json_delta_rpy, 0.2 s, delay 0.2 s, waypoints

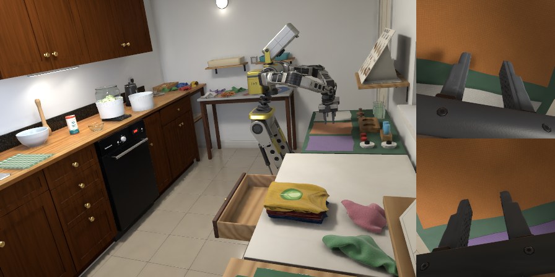R 442 -213 866, 5 4 -100, 100 -2 5, 36. L 444 -57 867, 3 -6 -100, -100 2 -3, 36. Base. Camera 567 -2294 1501, -41 86 -31, 91 39 -14

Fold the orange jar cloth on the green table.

{"right": {"position": {"x": 1.2, "y": 1.0, "z": -14.3}, "rotation": {"roll": 0.1, "pitch": 0.1, "yaw": 0.1}}, "left": {"position": {"x": 1.6, "y": -8.5, "z": -16.8}, "rotation": {"roll": 0.0, "pitch": -0.3, "yaw": 0.0}}, "base": {"forward": -0.1, "left": 0.0, "turn_left": 0.0}}
